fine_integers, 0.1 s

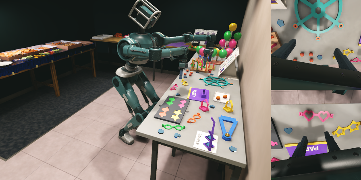R 420 20 822, 0 -1 -100, -45 89 -1, 49. L 501 360 883, 0 0 -100, 0 -100 0, 110. Base. Camera 1036 -1296 1349, -58 70 -42, 77 64 1
42022,2045,82239,-7257,30548,-139,4888,50062,35986,88282,-31409,-4,-2,11000,0,0,0

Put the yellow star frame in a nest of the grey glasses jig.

43020,6384,79694,-9283,29908,-148,2638,50065,35987,88260,-31417,-3,4,11000,-33,21,0
